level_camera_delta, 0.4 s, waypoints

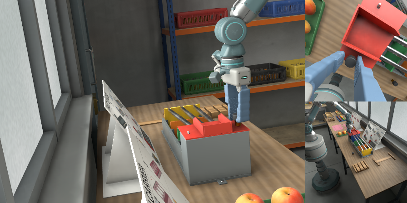R 206 332 1042, 0 100 1, -32 -1 95, 32. Base. Camera 1343, -3 24 97, 99 11 0

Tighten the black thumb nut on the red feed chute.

R490480492500396500500 B500500500
